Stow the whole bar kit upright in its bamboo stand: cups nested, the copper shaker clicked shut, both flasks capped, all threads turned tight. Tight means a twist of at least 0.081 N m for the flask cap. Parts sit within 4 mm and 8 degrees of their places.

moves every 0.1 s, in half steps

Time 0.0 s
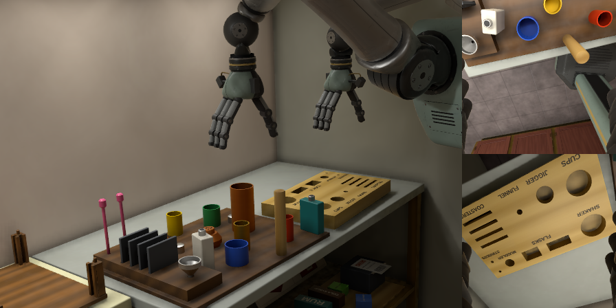C514 R574581667500600500415500448126t500425645i523574647m500574647r477574647e646488677 L505568580500600501585500552126t500576645i523426647m500426647r477426647e528480510

R503498500 L503498500
Ri500503499r500503499
Ri500511495r500511495
Ri500517491r500517491 L504498498
Ri500521487r500521487
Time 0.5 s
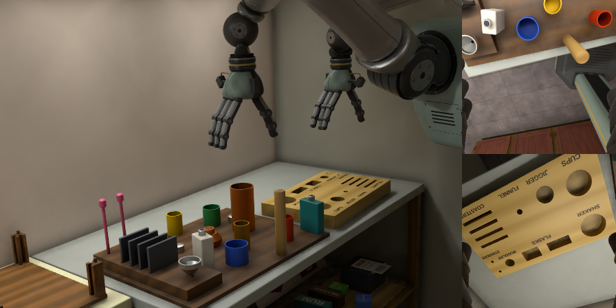C514 R574581667500600500415500448126t500425645i523586641m500574647r477586641e646488677 L505568580500600501585500552126t500576645i523426647m500426647r477426647e528480510

Ri500517489r500517489
Ri500512492r500512492
Ri500508494r500508494
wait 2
Rt500504500m500496500
R504498498500498500500t500507500m500493500
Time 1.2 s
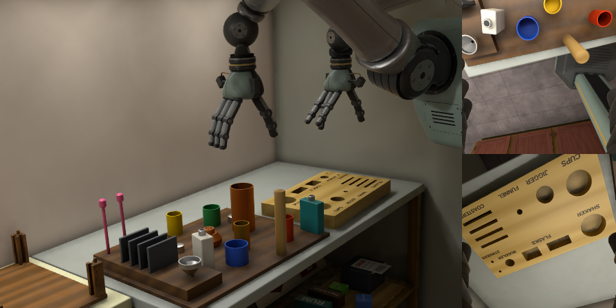C514 R574581667500600500415500448126t500425645i523602629m500573647r477602629e646488677 L505568580500600501585500552126t500576645i523426647m500426647r477426647e528480510

Rt500510500m500490500
Rt500511500m500490500
Rt500509500m500490500
Rt500508499m500489499
Rt500506499m500489499
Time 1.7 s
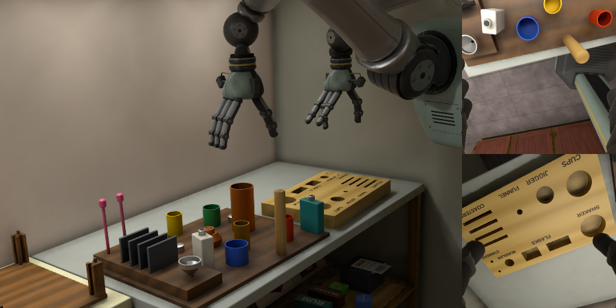C514 R574581667501600500415500447100t500439645i523602629m500557647r477602629e646488677 L505568580500600501585500552126t500576645i523426647m500426647r477426647e528480510

Rt500506500m500489500
Rt500507500m500490500
R507498498t500508500m500489500
Rt500509500m500488500
Rt500509500m500488500
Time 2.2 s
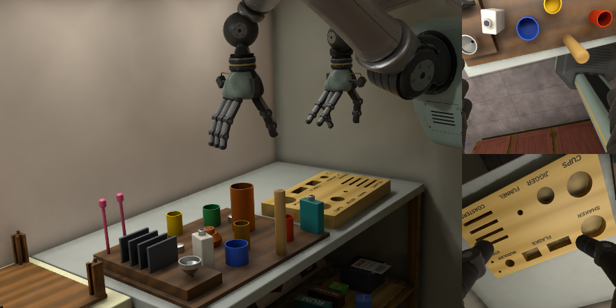C514 R575581666501600500415500447075t500448645i523602629m500541646r477602629e646488677 L505568580500600501585500552126t500576645i523426647m500426647r477426647e528480510

Rt500509500m500488500
Rt500509500m500490500
Rt500509500m500495500
R503498500t500508500m500496500 L503496500
R503490500t500510500e498492499 L503488500e498490503
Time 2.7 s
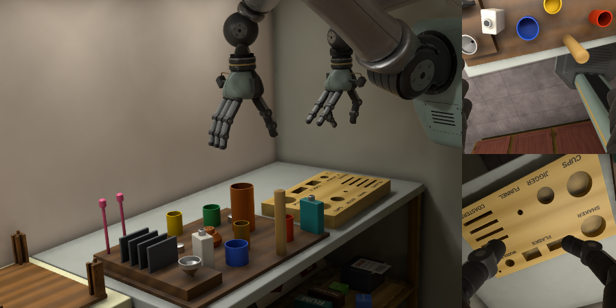C514 R574581667501600500415500447051t500460645i523602629m500529647r477602629e646488677 L505568580500600501585500552126t500576645i523426647m500426647r477426647e528480510

R503476500t500511500e498478499 L504476498e498476503
R504460498t500504499m500494499e498464499 L504462498e498464503
R504450498t500513496i500498502m500478493r500498502e498458499 L504450498e500456503
R504446498t500502499i500500499m500501500r500500499e500454497 L503444500e502452504
R504454498t500504499m500500501e498458499 L503452500e499456504
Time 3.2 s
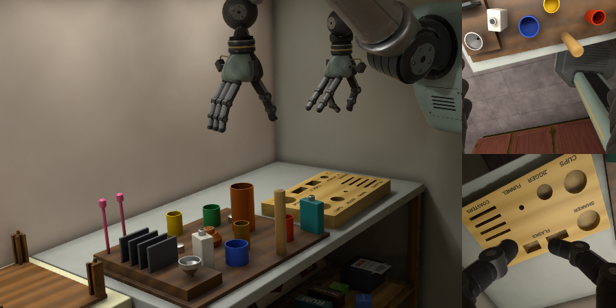C514 R574570666500600500415500447025t500472643i523601630m500515643r477601630e646478677 L505557580500600501585500552126t500576645i523426647m500426647r477426647e529470510

R503460500t500499501m500512503e497460500 L504458498e496460505
R503460500t500500501i500504496r500504496e497462500 L504460498e495460503
R503458500i500504496r500504496e497460500 L503458500e498458503
R504456498i500504496r500504496e498460499 L503456500e498458503
R506458499e498460499 L506456499e498460503
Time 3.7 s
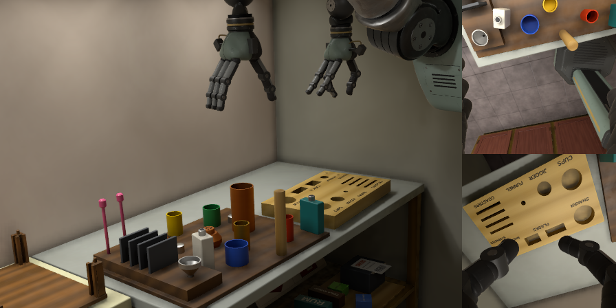C514 R574558667500600500415500447037t500472644i523599632m500526646r477599632e646466677 L505546580500600501585500552126t500576645i523426647m500426647r477426647e529459510

R506460499e497462500 L506460499e496462505
R503470500e496468502 L504470498e492466504
R503482500i500504496r500504496e493478502 L503482500e492476504
L503494500
hold
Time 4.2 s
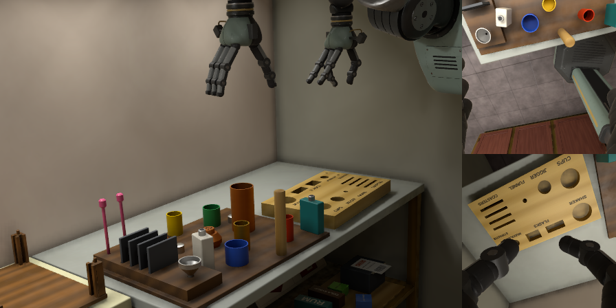C514 R575552667501600500415500447037t500472645i523598633m500527646r477598633e646459678 L505540580500600501585500552126t500576645i523426647m500426647r477426647e528451510

Ri500504496r500504496
hold
hold
Ri500504496r500504496 B501502503
B502508512
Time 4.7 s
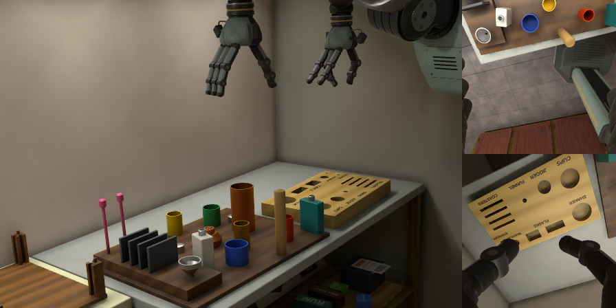C514 R574552666500600500415500447037t500472645i523598633m500527646r477598633e645459677 L505539579500600501585500553126t500576645i523426647m500426647r477426647e528451509

B503516523
B505525534
Ri500504496r500504496 B507533545
B508539555
B508544562
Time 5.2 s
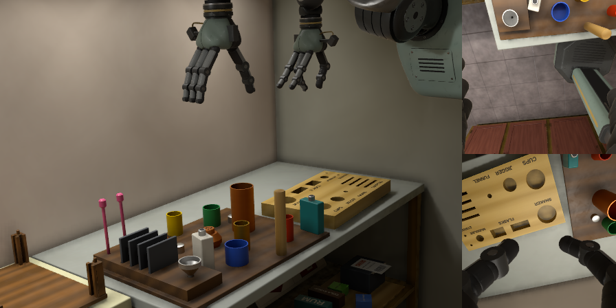C514 R547552651500600499424500435037t500472645i523598633m500527646r477598633e616459671 L491539554500600500577500564126t500576645i523426647m500426647r477426647e524451488

B508548568
R505496497i500504496r500504496 B509552573
B509554576
B509554577
B509554577
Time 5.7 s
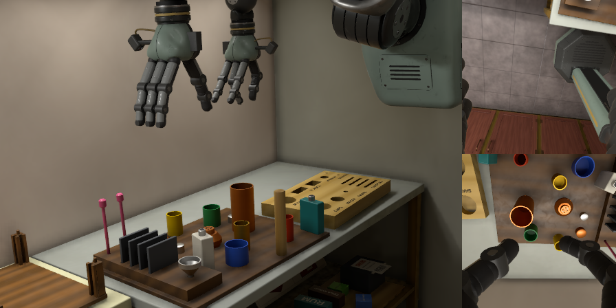C514 R502552607501600500445500417037t500472645i523597634m500527646r477597634e563459646 L474540500500600500556500583126t500576645i523426647m500426647r477426647e525452445

B509552574
Ri500504496r500504496 B509550570
B508545563
B507539556
B506532547
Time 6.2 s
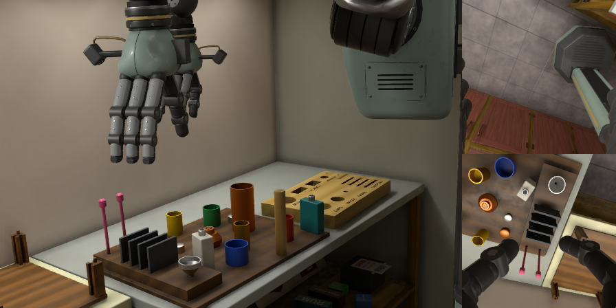C514 R472552558501600500468501405037t500472645i523597634m500527646r477597634e521459612 L473540446500600501533499594126t500576645i523426647m500426647r477426647e536451407

B505526537
Ri500504497r500504497 B504519527
B503511516
hold
Ri500504496r500504496
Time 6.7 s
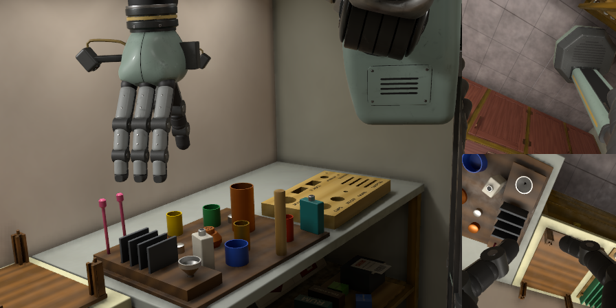C514 R465552540501600500476501403037t500472645i523599632m500527646r477599632e509459598 L476540429500600501525499597126t500576645i523426647m500426647r477426647e542451395

hold
Ri500504497r500504497
hold
hold
Ri500501499r500501499
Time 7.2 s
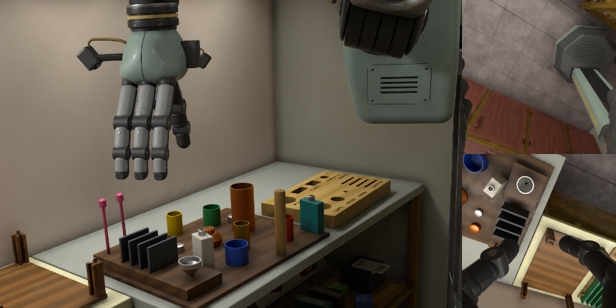C514 R466552540501600500476500403037t500472645i523602629m500527646r477602629e509459598 L476539430500600500525500597126t500576645i523426647m500426647r477426647e542451395

hold
hold
hold
hold
R502502501500496500500
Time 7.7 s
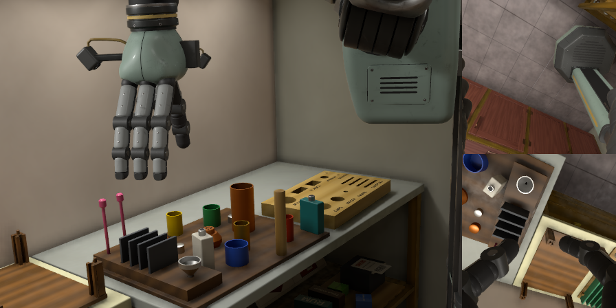C514 R466552541501600500476500403037t500472645i523602629m500527646r477602629e509459598 L476539430500600500525500597126t500576645i523426647m500426647r477426647e541451395

R500506503500488500500
R502512507500482500500e493512505
R501516511499478502500e493518509
R500520516499474502500e493520512
R501524518498466499500e491522511
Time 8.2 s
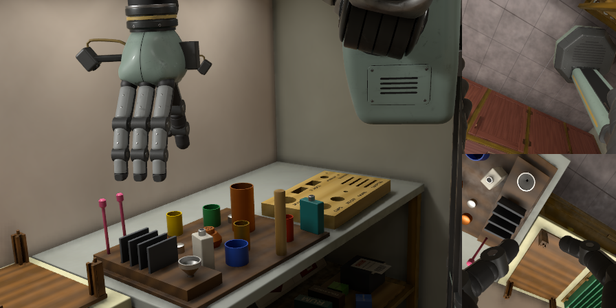C514 R465556542500600500494500400037t500472645i523602629m500527646r477602629e508462600 L476540430500600500525500597126t500576645i523426647m500426647r477426647e541451395

R499528520498460499500e492524514
R502534520499458502500e490528515
R501538521499452502500e491532518
R503540522499448502500e491534518
R504542527499446502500e491536521
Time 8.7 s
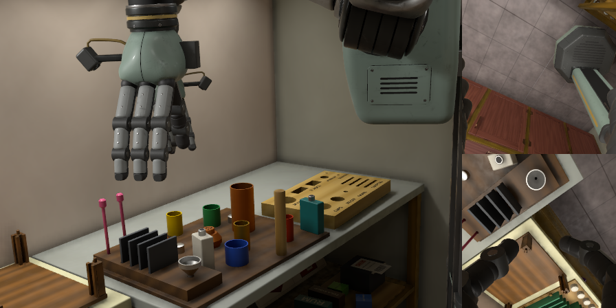C514 R464566548501600499536499407037t500472645i523602629m500527646r477602629e506470606 L476540430500600500525500597126t500576645i523426647m500426647r477426647e542451395

R506544528499442502500e493538522
R508548529500440500500e494540521
R509550527500440500500e495540522
R512550527499438502500e497540523
R514548527500438503500e498540522
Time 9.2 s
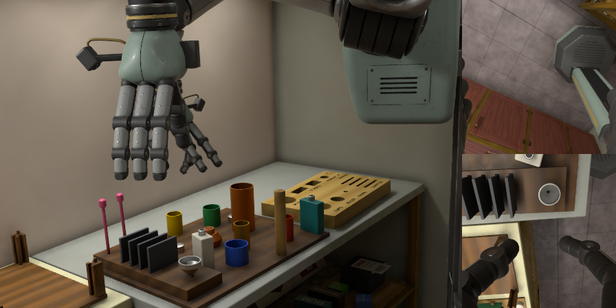C514 R466580555501600498581498441037t500472645i523602629m500527646r477602629e505480612 L476539430500600500525500597126t500576645i523426647m500426647r477426647e542451395

R516550528502438501500e498542522
R516548528500440500500e499542520
R517548526500442500500e503540522
R519546525500444500500e502538514
R520542523500448500500e503536515
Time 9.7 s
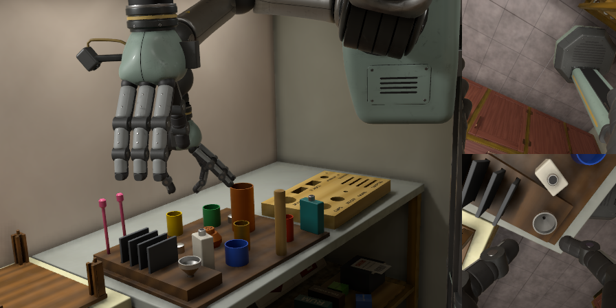C514 R470593562502600500600498494037t500472645i523602629m500527646r477602629e506491619 L476540430500600500525500597126t500576645i523426647m500426647r477426647e542451395

R521540522500450500500e505534517
R519536521501454498500e505532517
R518532519501460498500e504528514
R518528516500464500500e504520511
R516522515500470500500e505522509
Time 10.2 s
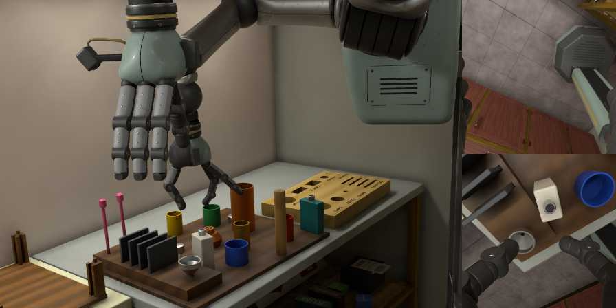C514 R474603567503600501594497535037t500472645i523602629m500527646r477602629e507499623 L476539430500600500525500597126t500576645i523426647m500426647r477426647e541451395

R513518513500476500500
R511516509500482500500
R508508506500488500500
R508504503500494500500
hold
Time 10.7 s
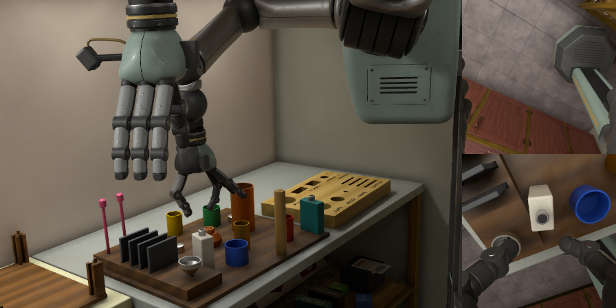C514 R477607569503600501587497549037t500472645i523602629m500527646r477602629e508502624 L476539430500600500525500597126t500576645i523426647m500426647r477426647e542451395

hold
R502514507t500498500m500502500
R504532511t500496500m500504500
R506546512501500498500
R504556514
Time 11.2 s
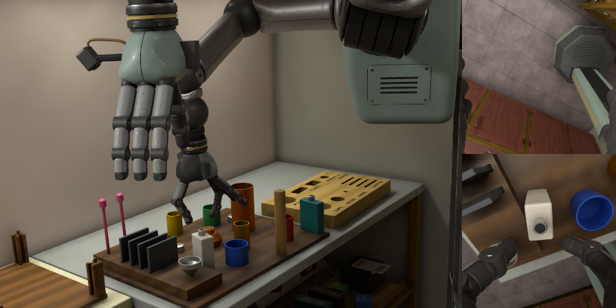C514 R477613571503600502587496549042t500469645i523602629m500529646r477602629e508505624 L476539430500600500525500597126t500576645i523426647m500426647r477426647e542451395

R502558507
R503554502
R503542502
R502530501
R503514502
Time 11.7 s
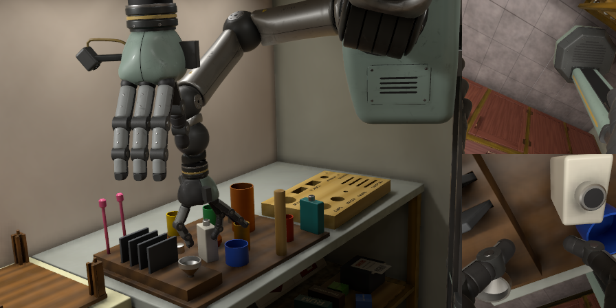C514 R477627572504600502587496550045t500468645i523602629m500530646r477602629e507514622 L476539430500600500525500597126t500576645i523426647m500426647r477426647e542451395

hold
hold
hold
R502482501
R503462505
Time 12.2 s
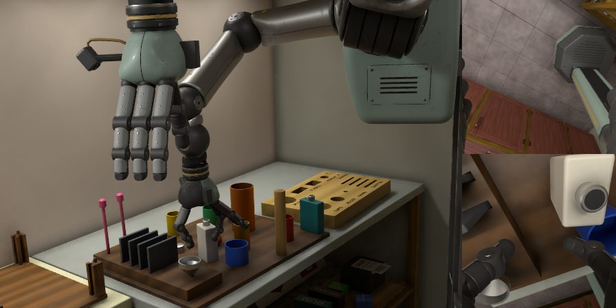C514 R477626572503600502587496549045t500468645i523602629m500530646r477602629e507513623 L476539430500600500525500597126t500576645i523426647m500426647r477426647e542451395

R505442519
R507432533
R509444550
R511470563499498502500
R510498554
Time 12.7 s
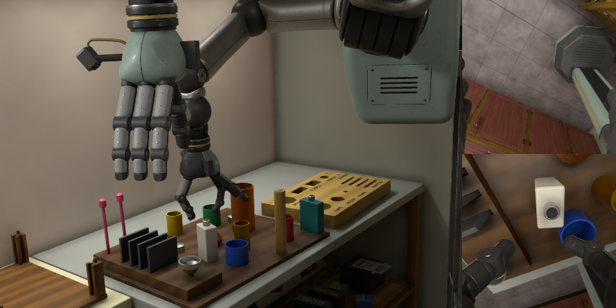C514 R478613582503600502587497550045t500468645i523602629m500530646r477602629e514504633 L476539430500600500525500597126t500576645i523426647m500426647r477426647e542451395

R506514538
R503514518
L501500498
hold
hold
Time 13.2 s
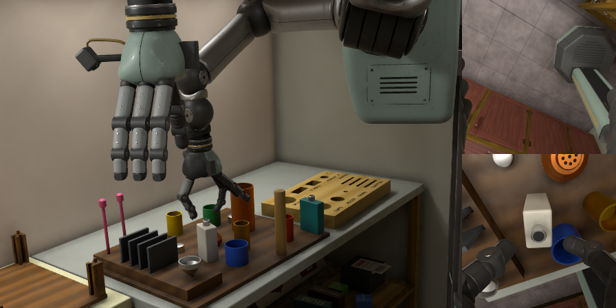C514 R479615587503600501586497550045t500468645i523602629m500530646r477602629e516505636 L476540430500600500525500597126t500576645i523426647m500426647r477426647e541451395

hold
hold
R503502502
R503506502
R503508502
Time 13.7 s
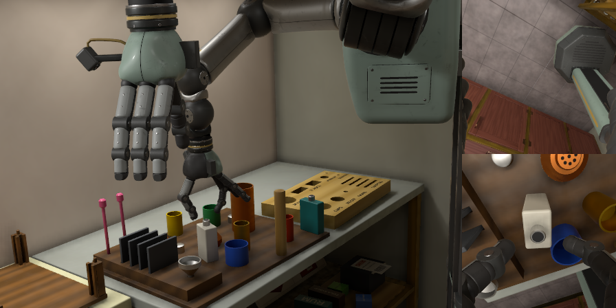C514 R479615587503600501586497550045t500468645i523602629m500530646r477602629e516506636 L476540430500600500525500597126t500576645i523426647m500426647r477426647e541451395

R503508502
R503510502
R503510502
R502510501
R502508501
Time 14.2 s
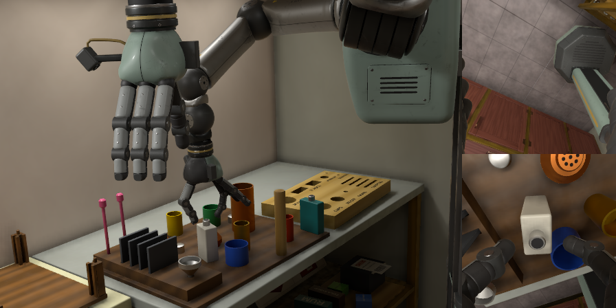C514 R479618587503600501586497550045t500468645i523602629m500530646r477602629e516507635 L476540430500600500525500597126t500576645i523426647m500426647r477426647e541451395

R503508500501500498500
R504508501
R504510501500502500500
R502510501
R502510501
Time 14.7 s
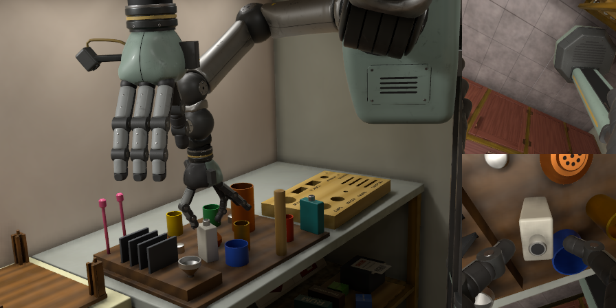C514 R479621587503600502587496549045t500468645i523602629m500530646r477602629e515509635 L476540430500600500525500597126t500576645i523426647m500426647r477426647e541451395

R503510502
R503508502
R502508501
R503508500
R503510500
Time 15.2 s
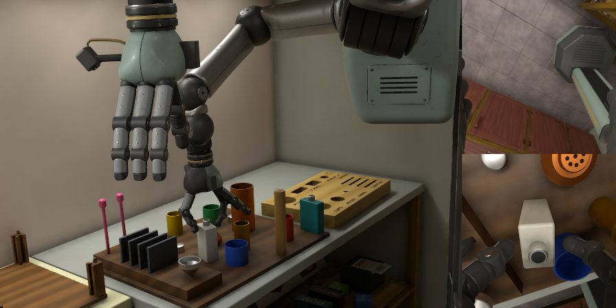C514 R479624587503600502587496549045t500468645i523602629m500530646r477602629e515511634 L476540430500600500525500597126t500576645i523426647m500426647r477426647e541451395

R502510501
R503510502
R503506502
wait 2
Rt500501500m500499500
Rt500505500m500495500
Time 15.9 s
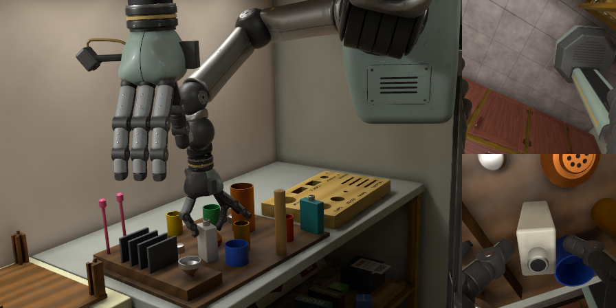C514 R479626587503600502587496549045t500468645i523602629m500530646r477602629e515512634 L476540430500600500525500597126t500576645i523426647m500426647r477426647e541451395

Rt500508500m500492500
Rt500511500m500489500
Rt500502500m500497500
Rt500508498i500496503m500488496r500496503
Rt500514495i500494505m500478491r500494505
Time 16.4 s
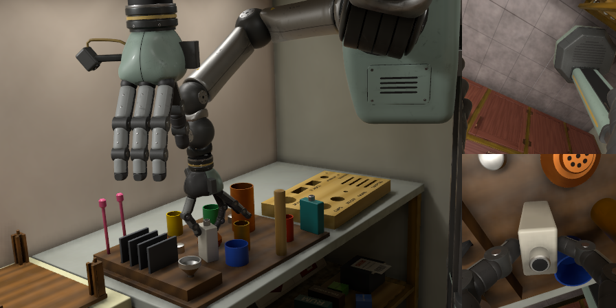C514 R479626587503600502587496549029t500475645i523602630m500522646r477602630e515512634 L476540430500600500525500597126t500576645i523426647m500426647r477426647e541451395

Rt500519493i500494505m500473488r500494505
Ri500494505m500475489r500494505
Rt500519493i500494505m500474489r500494505
Ri500493505r500493505
Ri500493504r500493504
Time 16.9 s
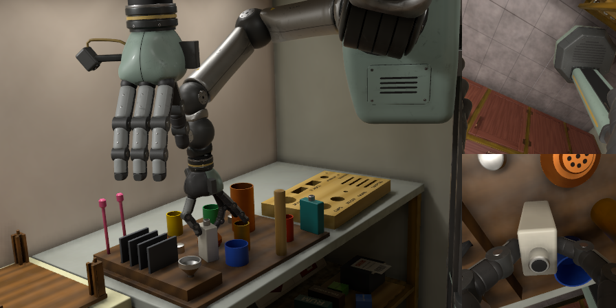C514 R479626587503600502587496549026t500477644i523593637m500521645r477593637e515512634 L476540430500600500525500597126t500576645i523426647m500426647r477426647e542451395

Ri500495503r500495503
R502496501i500494503r500494503
R503478502i500493504r500493504
R505456504
R510432510i500494503r500494503e509454515
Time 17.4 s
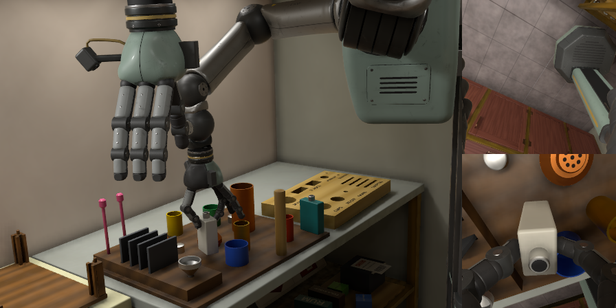C514 R480620588503600502587496549026t500477644i523582643m500521645r477582643e516510635 L476540430500600500525500597126t500576645i523426647m500426647r477426647e542451395

R517416521500502500500
R529416538499508502500
R541424558500512503500
R546434570499514504500
R551442574497516508500
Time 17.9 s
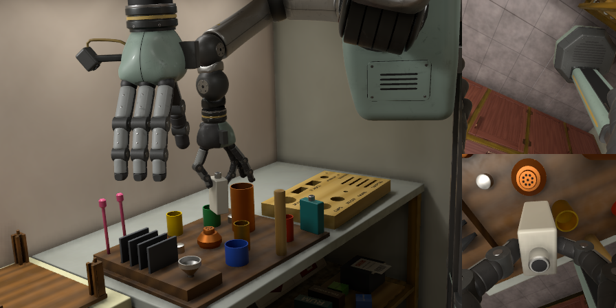C514 R488599601500600501591500541026t500477644i523579645m500521645r477579645e530497648 L476540430500600500525500597126t500576645i523426647m500426647r477426647e541451395

R553446578495518509500
R555450579496520512500
R558462582496522512500
R559474583493522512500
R560486586493524512500
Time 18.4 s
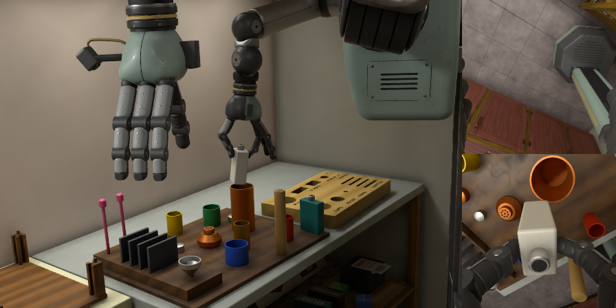C514 R503589623488599496597512522026t500477644i523579645m500521645r477579645e566496664 L476539430500600500525500597126t500576645i523426647m500426647r477426647e541451395

R560494589493526509500
R560498591493528505500
R558500587495528503500e609534492
R558508584496528499500e592532487
R557516583495528496500e568526485
